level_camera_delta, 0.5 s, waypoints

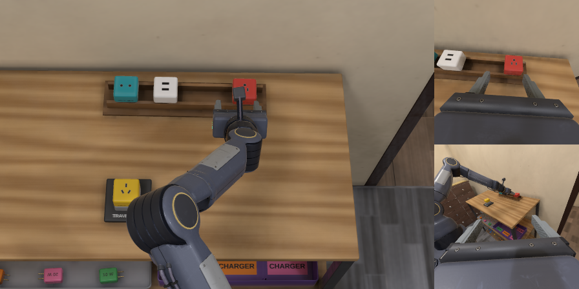R 561 1204 255, -71 25 65, 69 12 71, 110. L 99 1411 736, 0 65 76, 100 0 0, 72. Base. Camera 2265, 3 91 41, 100 -4 0

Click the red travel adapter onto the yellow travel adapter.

R499500500500500500500 L521500515500499500500
